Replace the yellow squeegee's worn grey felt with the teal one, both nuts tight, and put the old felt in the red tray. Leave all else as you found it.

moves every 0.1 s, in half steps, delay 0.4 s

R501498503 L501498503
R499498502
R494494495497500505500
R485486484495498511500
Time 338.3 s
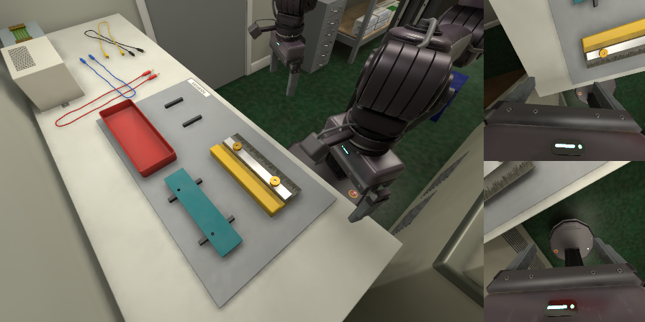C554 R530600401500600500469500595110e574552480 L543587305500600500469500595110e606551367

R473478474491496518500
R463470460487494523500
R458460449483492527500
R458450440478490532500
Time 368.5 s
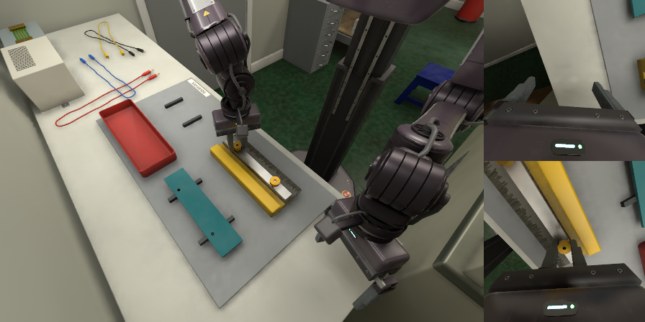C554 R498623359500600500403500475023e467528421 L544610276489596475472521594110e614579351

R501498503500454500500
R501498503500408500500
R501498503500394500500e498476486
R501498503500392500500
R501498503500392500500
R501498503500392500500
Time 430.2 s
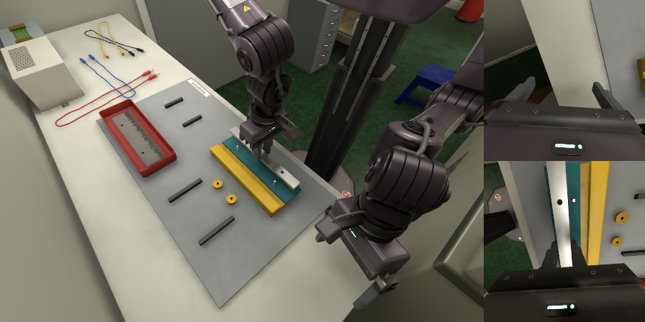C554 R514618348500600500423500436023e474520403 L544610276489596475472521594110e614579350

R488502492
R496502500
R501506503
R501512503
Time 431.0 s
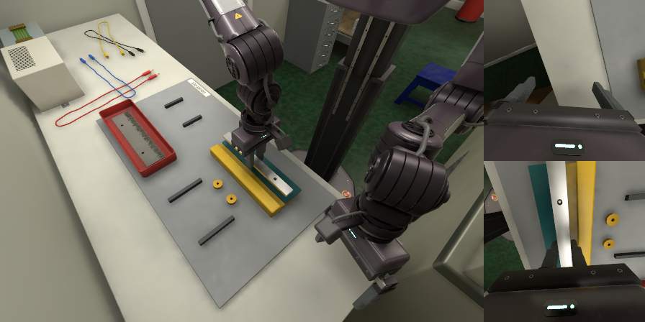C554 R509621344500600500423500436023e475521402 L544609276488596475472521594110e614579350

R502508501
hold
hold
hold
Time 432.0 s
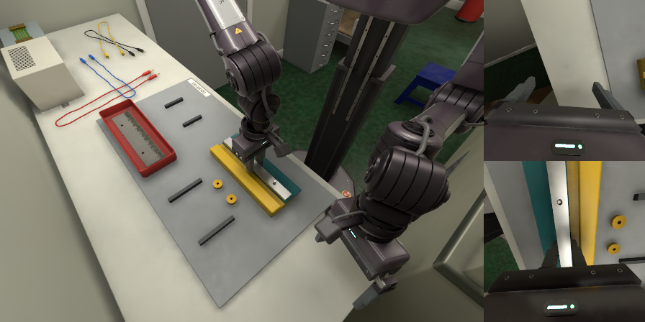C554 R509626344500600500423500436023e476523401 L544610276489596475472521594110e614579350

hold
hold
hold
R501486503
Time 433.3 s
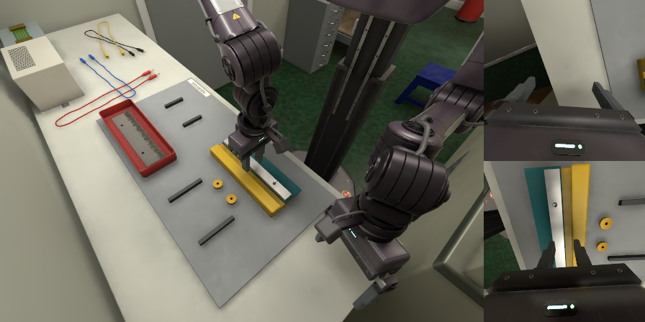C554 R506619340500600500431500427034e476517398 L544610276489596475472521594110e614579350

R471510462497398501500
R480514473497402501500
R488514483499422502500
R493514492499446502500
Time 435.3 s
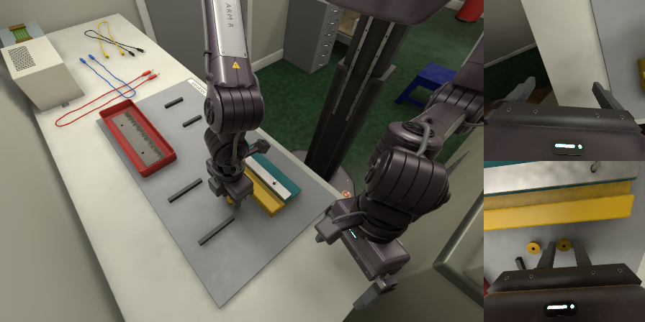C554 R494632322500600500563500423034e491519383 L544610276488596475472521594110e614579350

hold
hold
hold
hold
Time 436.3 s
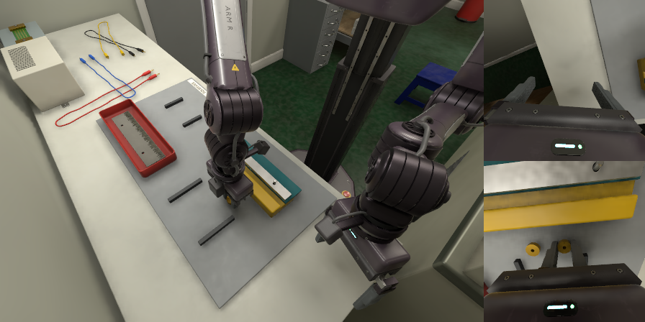C554 R494632322500600500563500423023e491519384 L544610276488596475472521594110e614579350

R512468508499398502500e494480499
R518468509500396500500e497476496
R528472511500396500500e500474500
R541474513500396500500e504472495
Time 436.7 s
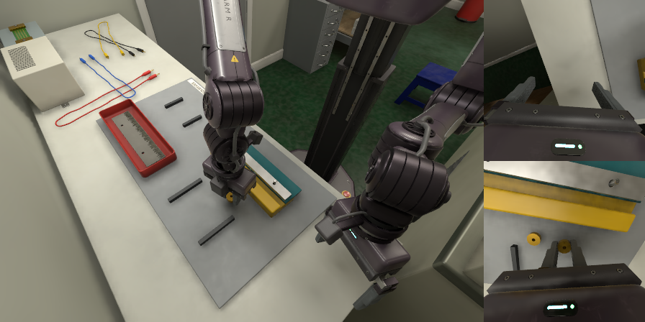C554 R495627322500600500591500457023e489514384 L544610276488596475472521594110e614579350

R547480513500396500500e507480494
R549486514500396500500e509480491
R548492516500396500500e513488491
R544496514500394500500e511490490
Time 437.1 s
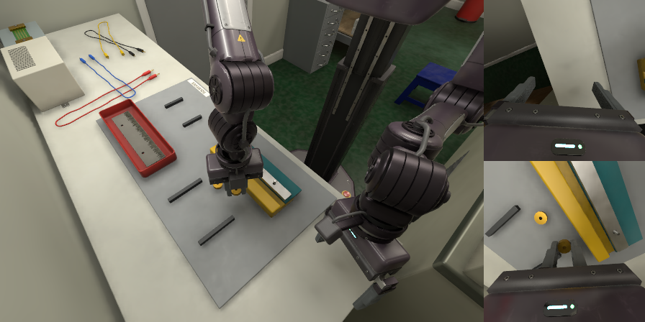C554 R500620323500600499594500535023e488507385 L544610276488596475472521594110e614579350

R538500514500396500500e514492489
R529502509500400500500e518488486
R522502506500422500500e517488488
R514502507500446500500
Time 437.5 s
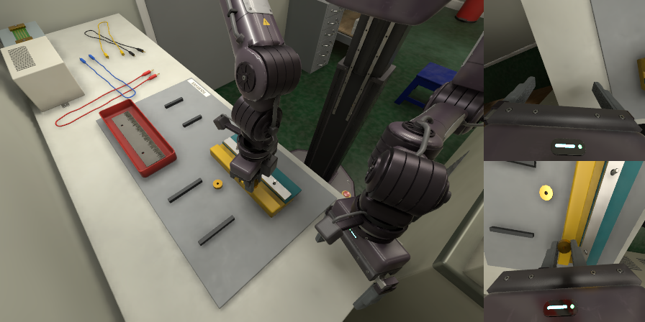C554 R510618326500600500539500592023e490503383 L544609276488596475472521594110e614579350

R508502506500470500500
R503498504500486500500
hold
R501498503
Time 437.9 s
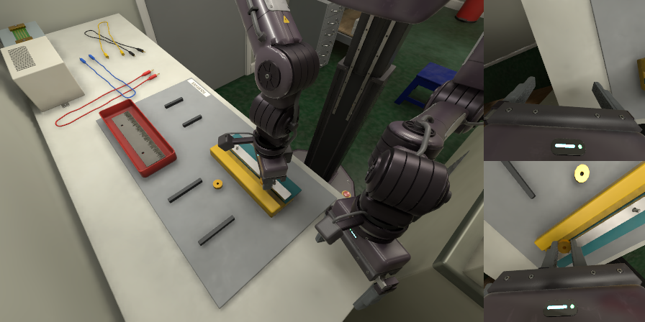C554 R516619328500600500474500596023e493501381 L544610276488596475472521594110e614579350

hold
hold
R510500507
R519502511
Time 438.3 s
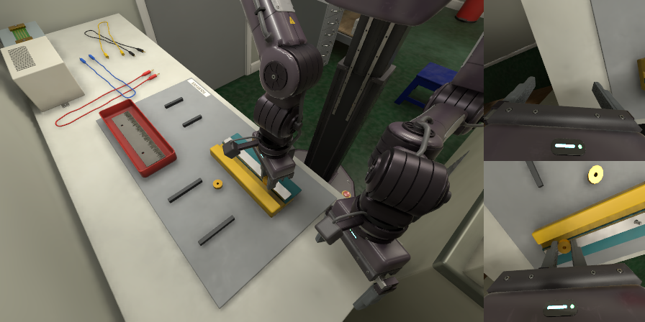C554 R517619328500600500464500593023e494500381 L544610276488596475472521594110e614579349

R523502511
R520502509
R512502508
R505504504
R501508503
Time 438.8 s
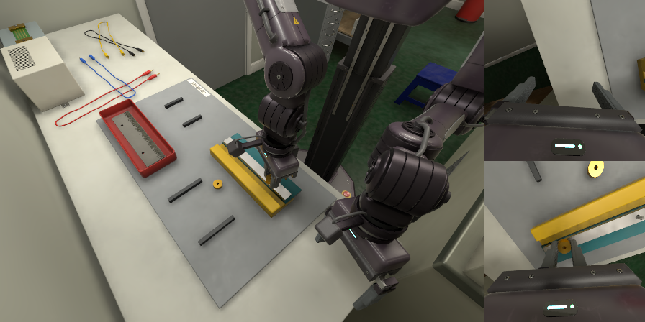C554 R520619329500600500464500593023e494500380 L544610276488596475472521594110e614579349

R498510504
R499510502497500501500
R499510502
R501506503
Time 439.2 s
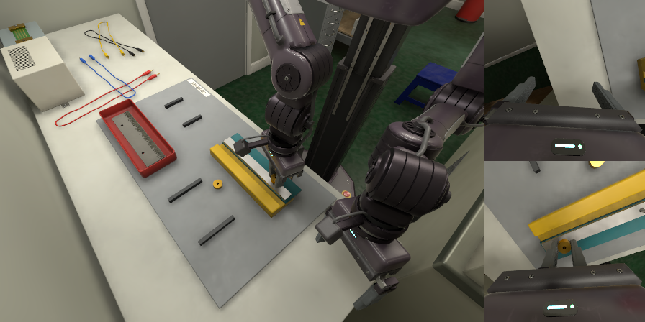C554 R522621330500600500464500593023e495501380 L544610276488596475472521594110e614579349

R501502503
hold
hold
R501502503500546500500
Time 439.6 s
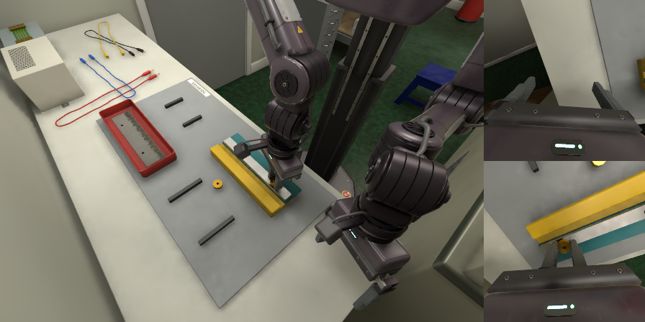C554 R522623330500600500464500593023e495503380 L544610276488596475472521594110e614579349

R501502503500594500500
R501502503500612500500
R501502503498614499500
R501502503498614499500
R501502503499614497500
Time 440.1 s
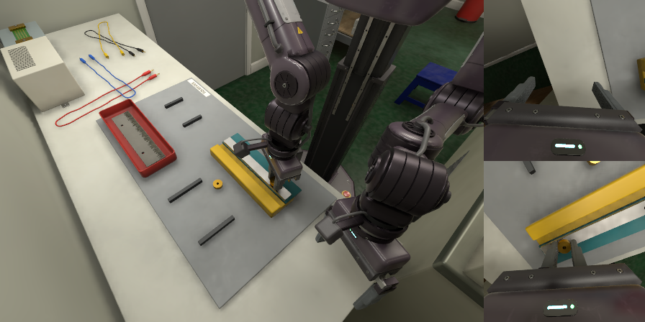C554 R522623330500600500487500599023e493506381 L544610276488596475472521594110e614579349

R501502503499614497500
R500502504498614499500
R500502504500612500500
R500502504501614498500
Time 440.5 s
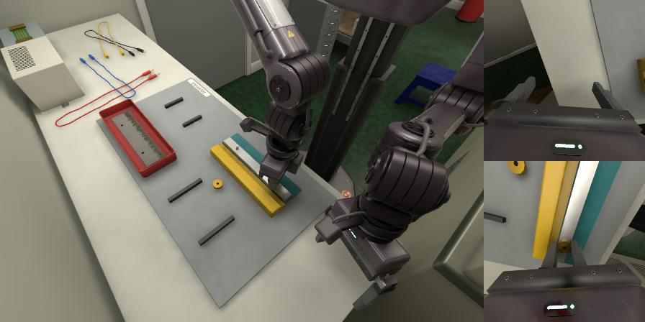C554 R522623330499600500567501574023e489515384 L544610276488596475472521594110e614579349

R500502504498614499500
R500502504498614499500
R500502504499614497500
R500502504501614498500e504522506
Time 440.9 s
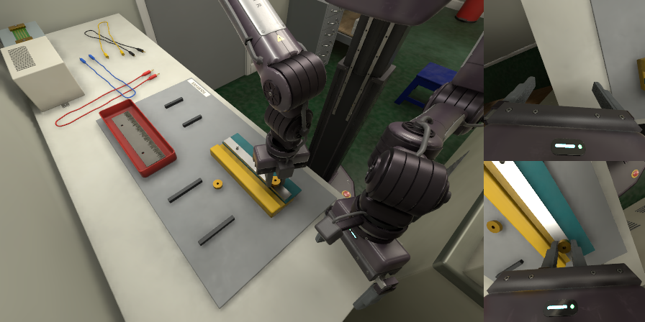C554 R522623330500600500600500498023e488523387 L544610276488596475472521594110e614579349

R500502504501614498500e504508502
R500502504498614499500e503504499
R500502504500612500500e502504501
R500502504499612497500e501500498
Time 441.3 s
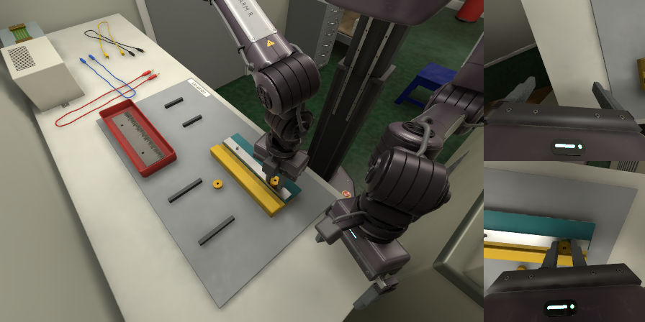C554 R521623330500600500563500423023e487529390 L544610276488596475472521594110e614579349

R500502504498614499500e500500500
R500502504500614500500e502504501
R500502504500614500500e503504499
R500502504498614499500e501500498
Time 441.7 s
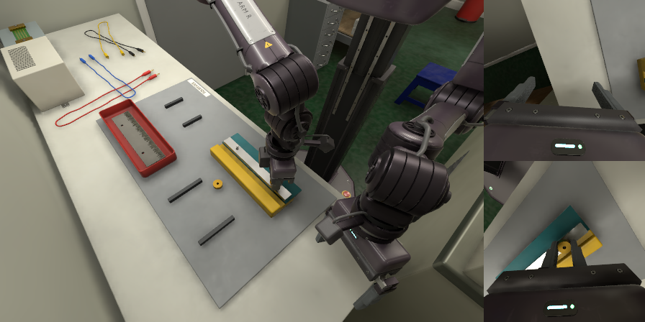C554 R521623330500600500483500402023e487529390 L544610276488596475472521594110e614579350

R500502504498614499500e501500498
R501502503498614499500e503502499
R501502503500612500500e504508502
R501502503498604499512
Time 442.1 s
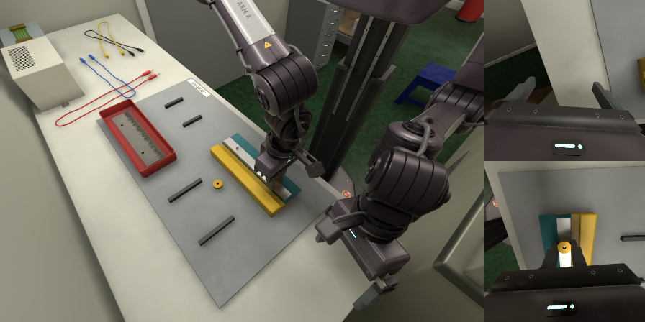C554 R522623330500600500414500449023e487529390 L544610276488596475472521594110e614579350

R500502504498566499500
R500502504501524498500
hold
hold
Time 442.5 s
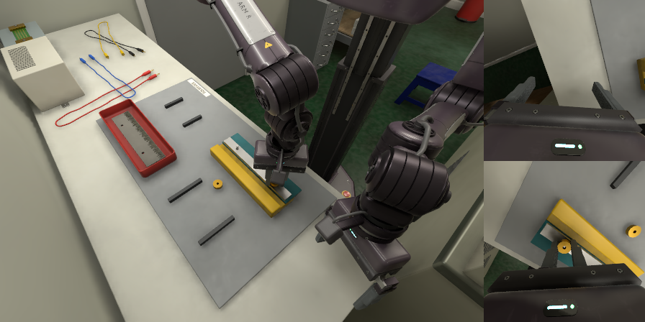C554 R522623330499600500405500531023e487531391 L544610276488596475472521594110e614579350

hold
hold
hold
R499498502500492500500
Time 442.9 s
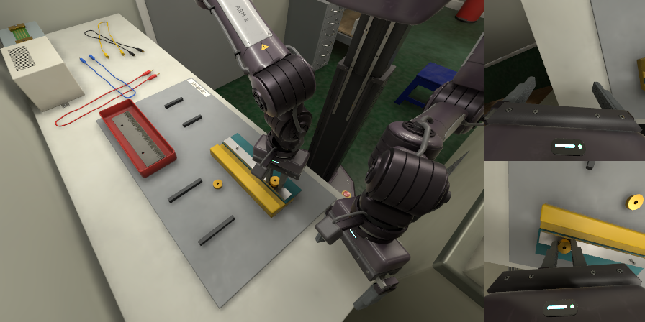C554 R522623330500600500413500549023e488532391 L544610276488596475472521594110e614579350

R501496503500452500500e500480491
R502494501498410499500
R500494500499392502500
R499496502499390502500
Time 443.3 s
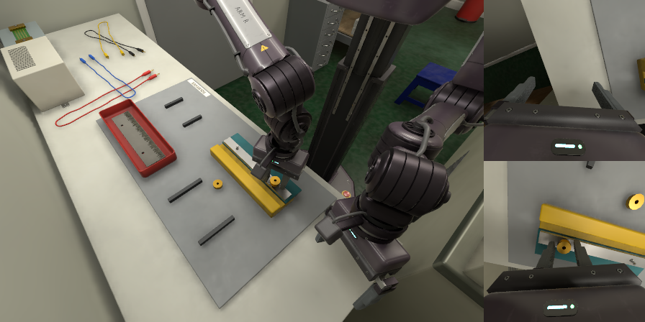C554 R522624330500600500413500549035e488532391 L544610276488596475472521594110e614579350

R501498503500390500500e502464487
R500498504500388500500
R501498503500388500500
R501498503500390500500
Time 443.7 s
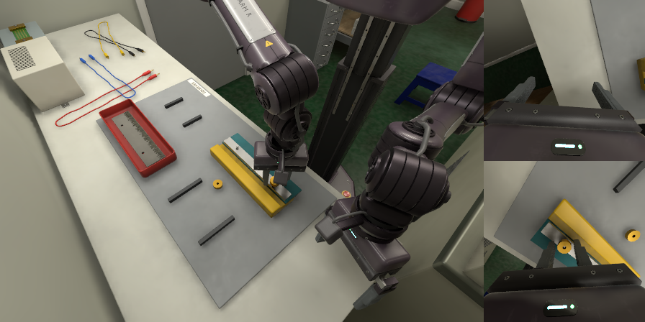C554 R522623330499600500401499484035e487526389 L544610276488596475472521594110e614579350

R499498502499390502500e510466485
R499498502499388502500
R501498503500388500500
R501498503500388500500e516466485
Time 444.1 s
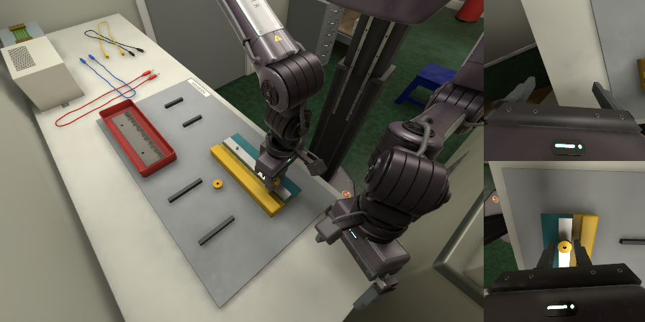C554 R522623330500600500448500415035e488518386 L544610276488596475472521594110e614579350

R501498503500388500500
R501498503500390500500
R501500503500390500500e515480487
R499498502499390502500e507494494
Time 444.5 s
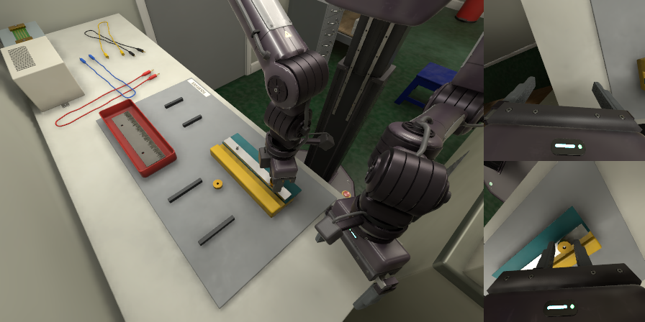C554 R521623330500600500530500405035e491510383 L544609276488596475472521594110e614579349

R499498502499388502500e502498496
R498500504500388500500e504498497
R500498504500388500500e498500499
R501498503500390500500e501500498
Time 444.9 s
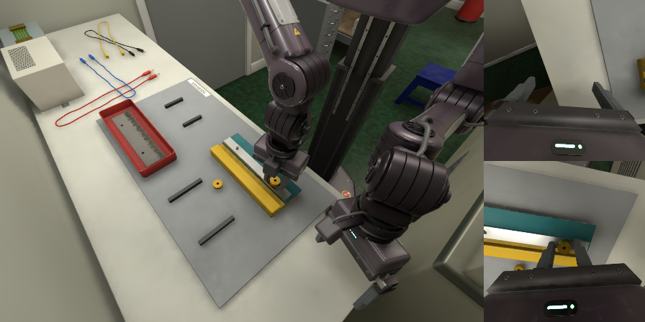C554 R522623330500600500592500460035e494505380 L544610276488596475472521594110e614578350

R501500503500390500500e501502498
R501498503500396500465e497508501
R499498502500436500500
R499500502500478500500
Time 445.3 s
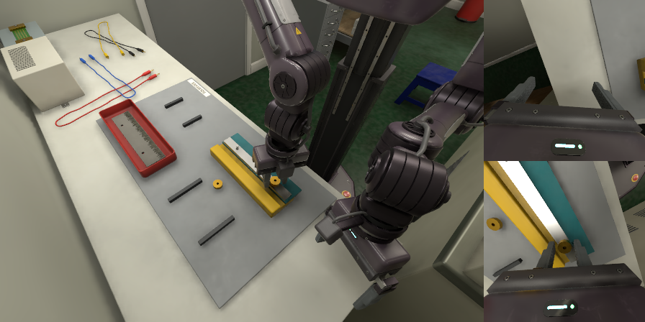C554 R521623330500600500590501543035e494504380 L544609276488596475472521594110e614579350

hold
hold
hold
R501498503500508500500
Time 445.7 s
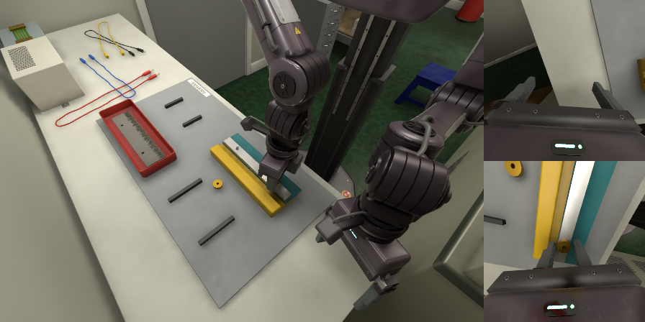C554 R521623330500600500550500587033e494505380 L544610276488596475472521594110e614578350

R501498503500548500500
R501498503500590500500
R501498503498608499500
R501498503498612499500
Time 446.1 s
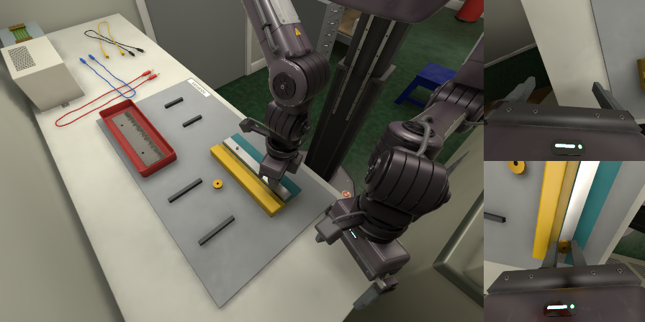C554 R522623330500600500550500587023e494505380 L544610276488596475472521594110e614578350

R501500503498612499500
R501500503498612499500
R500500504498612499500
R501500503500610500500
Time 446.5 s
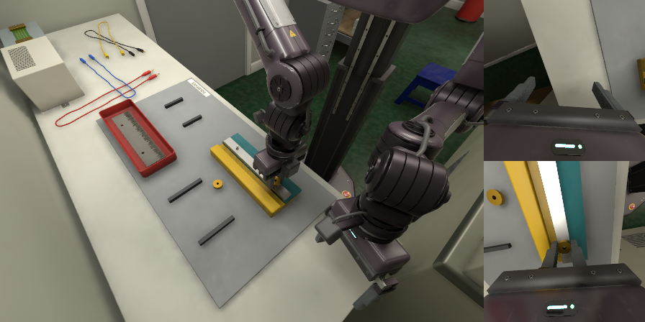C554 R522623330500600500593500537023e490513384 L544610276488596475472521594110e614578350

R499500502501610498500
R499500502498612499500
R498500504498612499500
R500500504498612499500
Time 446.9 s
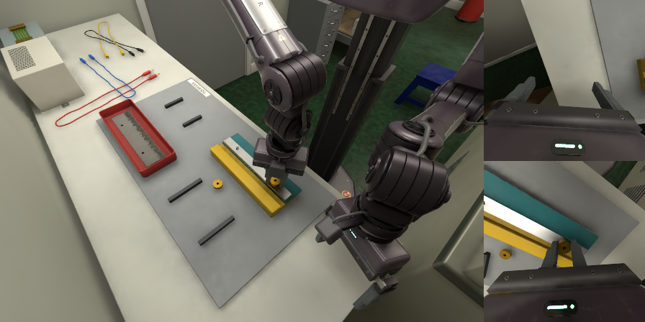C554 R522623330499600500589500454023e488521387 L544610276488596475472521594110e614578350

R500500504498612499500e500518504
R501500503498610499500e500504500
R501500503498610499500e499494497
R501500503498612499500e501498498
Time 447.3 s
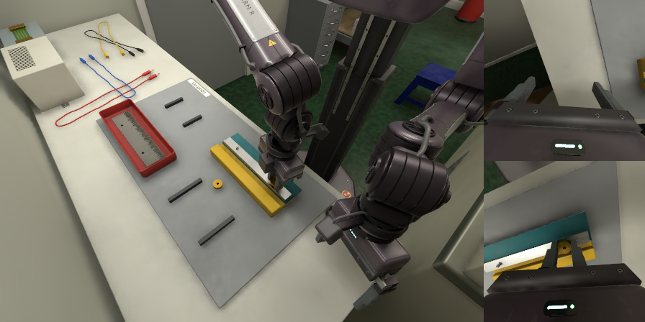C554 R522623330500600500523500403023e488529390 L544610276488596475472521594110e614578350

R500500504498612499500e500502500
R500500504498610499500e500502500
R500500504500610500500e502504501
R500500504500612500500e503502499
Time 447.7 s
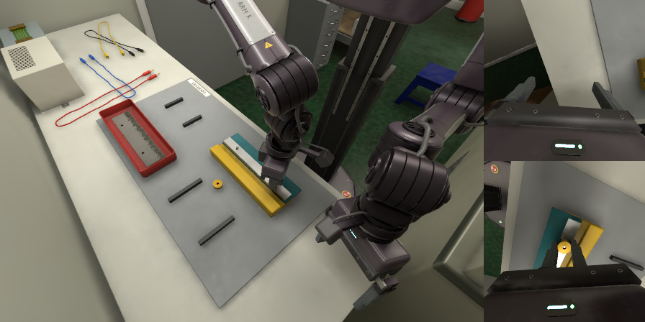C554 R522623330500600500442500419023e487529390 L544610276488596475472521594110e614579350

R500500504498612499500
R500500504498604499512e502518505
R500500504499564497500
R500500504501522498500
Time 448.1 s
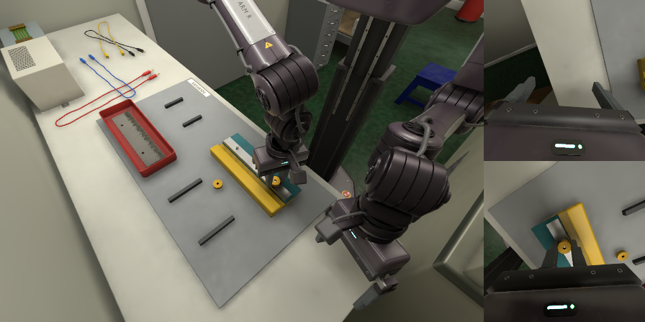C554 R522623330499600500400499491023e487529390 L544610276488596475472521594110e614579350

R500500504500504500500
hold
hold
R500496500500452500500
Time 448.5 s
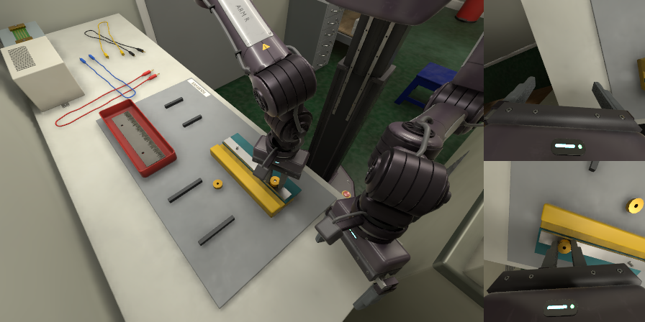C554 R521623330500600500413500549030e487532391 L544610276488596475472521594110e614579350

R502496501500404500500
R501496503500388500500
R501498503500388500500e502468486
R501498503500388500500
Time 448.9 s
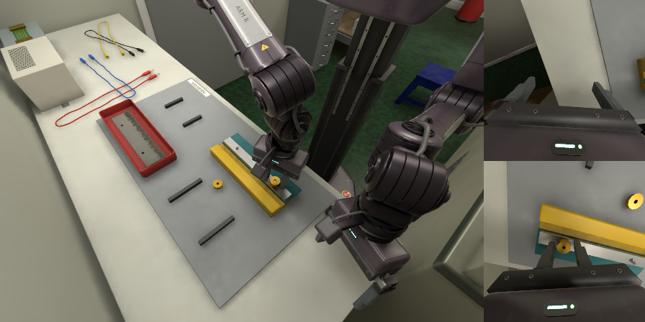C554 R521624330500600500411500545035e487531391 L544610276488596475472521594110e614579350

R499498502500390500500
R499498502500390500500e508466484
R501498503499388502500
R501498503499388502500
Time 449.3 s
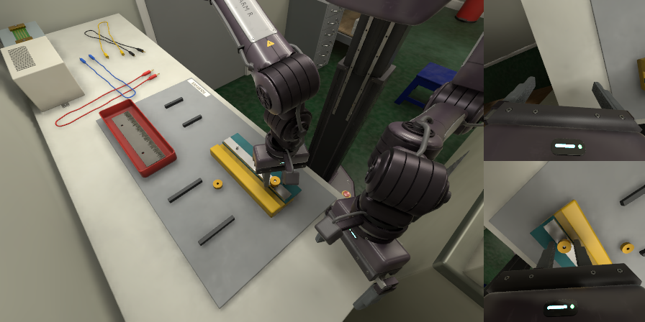C554 R522623330500600500407500463035e487524388 L544609276488596475472521594110e614579350

R501498503500388500500
R501498503500388500500e511466485
R499498502500390500500
R499498502500390500500e518464484
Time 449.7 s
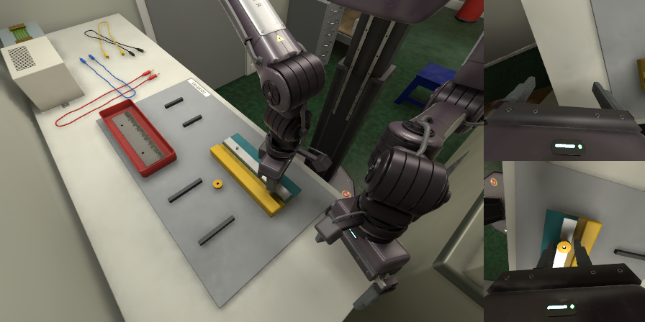C554 R522623330499600500467500406035e489517385 L544610276488596475472521594110e614578350

R501498503500388500500
R500498504500388500500e514478489
R500498504500388500500e504494495
R499498502500390500500e503500499 Le495500497
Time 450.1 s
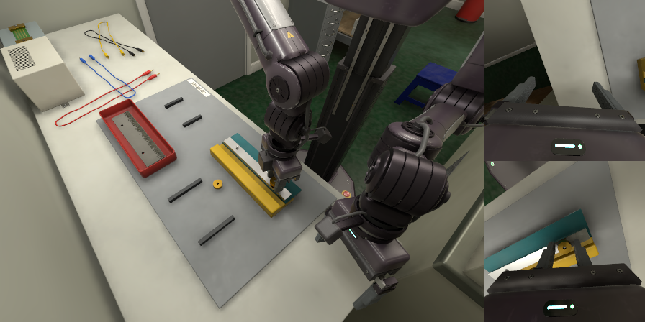C554 R521623330500600500550500413035e492509382 L544610276488596475472521594110e614579349

R499500502500390500500e504502497
R501500503500388500500e500502500 Le495500497
R501498503498388499500e500500500 Le493498497
R501498503498390499500e498498499
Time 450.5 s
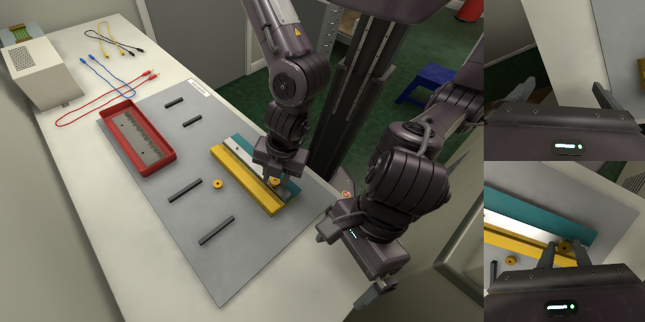C554 R522623330500600500598500481035e494505381 L544610276488596475472521594110e614579350

R499498502499398502465e504500497
R498498504499436502500
R501498503500478500500
R501498503
